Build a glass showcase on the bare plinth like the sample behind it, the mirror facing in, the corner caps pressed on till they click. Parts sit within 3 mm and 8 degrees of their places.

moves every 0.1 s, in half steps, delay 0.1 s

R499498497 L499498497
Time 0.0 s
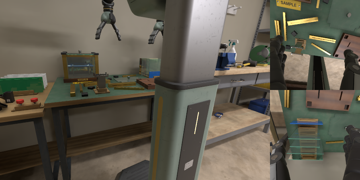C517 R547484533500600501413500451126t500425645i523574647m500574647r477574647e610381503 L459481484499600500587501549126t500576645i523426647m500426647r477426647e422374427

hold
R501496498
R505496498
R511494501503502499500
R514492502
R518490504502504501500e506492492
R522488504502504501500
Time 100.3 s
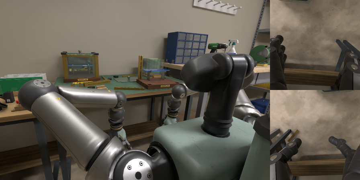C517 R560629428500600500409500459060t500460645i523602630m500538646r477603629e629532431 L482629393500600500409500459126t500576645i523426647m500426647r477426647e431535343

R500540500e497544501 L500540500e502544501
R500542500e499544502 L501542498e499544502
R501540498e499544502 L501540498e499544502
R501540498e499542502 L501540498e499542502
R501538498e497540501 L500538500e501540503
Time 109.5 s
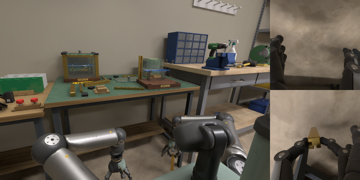C517 R581694462500600501404500530019t500480645i523580644m500516646r477579645e644600434 L482675393500600500409500459126t500576645i523426647m500426647r477426647e432581343

R476472442498460499500e493478497
R475470441498460499500e490480498
R475470441498460499500e490478498
R476470440500460500500e488476497
R475472441499462502500e481464493
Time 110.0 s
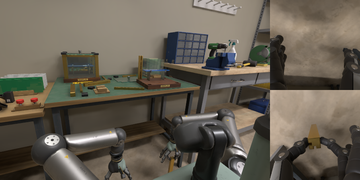C517 R574686446501600501400501492019t500480645i523580645m500516646r477579645e642593432 L482675393500600500409500459126t500576645i523426647m500426647r477426647e432582343

R475472441499462502500e480458491
R478472448498464499500
R480476453498468499500
R487486472500482500500
R496494489500494500500
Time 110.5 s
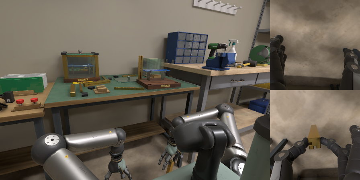C517 R568680432500600501408501460019t500480645i523580645m500516646r477579645e637584431 L482675393500600500409500459126t500576645i523426647m500426647r477426647e432582343

R501498498
hold
hold
hold
hold
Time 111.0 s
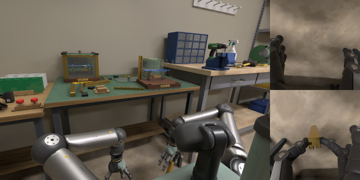C517 R568680431501600500409501459019t500480645i523580645m500516646r477579645e637584431 L482675393500600500409500459126t500576645i523426647m500426647r477426647e432582343

R500500500
hold
hold
hold
R501496498
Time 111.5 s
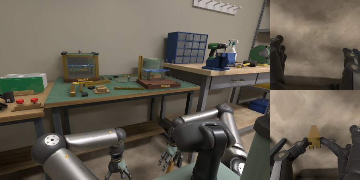C517 R568680432501600500409501459019t500480645i523580645m500516646r477579645e637584431 L482675393500600500409500459126t500576645i523426647m500426647r477426647e432582343

R501492498 L500492500
R500484500e500486500 L500486500e500488500
R500478500e499478502 L501478498e499480502
R500474500e499474502 L501474498e499474502
R501468498e499468502 L500468500e499470502
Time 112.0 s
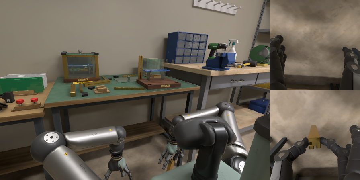C517 R568676432500600500409501459019t500480645i523580645m500516646r477579645e637581431 L482671393500600500409500459126t500576645i523426647m500426647r477426647e432579343

R501460498e500462500 L500462500e499462502
R500456500e500460500 L501456498e500460500
R500450500e501458498 L501450498e501458498
R498450499e501458498 L500452500e501458498
R500456500e500460500 L500458500e500460500
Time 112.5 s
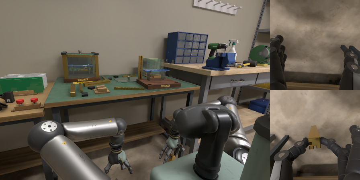C517 R568665431500600500409500459019t500480645i523580645m500516646r477579645e637571430 L482660393500600500409500459126t500576645i523426647m500426647r477426647e432569342

R500460500e499462502 L501462498e499464502
R501460498e499462502 L499462497e499464502
R501460498e499462502 L498460499e499462502
R500460500e499460502 L500460500e501460503
R500458500e500460500 L501458498e501460503
